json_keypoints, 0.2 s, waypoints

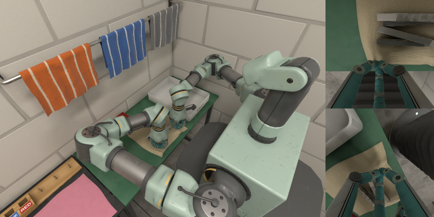R 377 -140 868, 0 0 -100, -50 87 0, 0, tips 0 -6 144, 6 1 149, -4 2 148. L 377 8 864, 0 0 -100, 50 -87 0, 0, tips 0 4 148, 4 -5 147, -5 -5 149. Base. Camera 49 362 1625, 45 -53 -72, -78 -62 -3
{"right": {"points": [376.6, -140.4, 987.6, 382.0, -148.7, 867.6, 372.1, -131.3, 867.6], "thumb": [0.0, -5.7, 144.1], "index": [5.5, 1.4, 148.6], "middle": [-4.0, 1.7, 148.3]}, "left": {"points": [376.6, 7.8, 983.7, 381.6, -0.9, 863.7, 371.6, 16.5, 863.7], "thumb": [0.0, 3.6, 147.9], "index": [4.3, -4.8, 147.1], "middle": [-5.4, -4.6, 148.5]}, "base": [0.0, 0.0, 0.000]}

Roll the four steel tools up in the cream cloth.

{"right": {"points": [382.1, -140.1, 992.8, 395.0, -161.3, 872.8, 370.3, -118.1, 872.8], "thumb": [0.0, 8.8, 134.0], "index": [-21.0, -13.1, 124.1], "middle": [21.4, -11.3, 124.7]}, "left": {"points": [382.4, 8.3, 988.8, 387.4, -0.4, 868.8, 377.5, 16.9, 868.8], "thumb": [0.0, 4.5, 146.9], "index": [3.8, -2.3, 146.6], "middle": [-3.3, -2.1, 146.5]}}
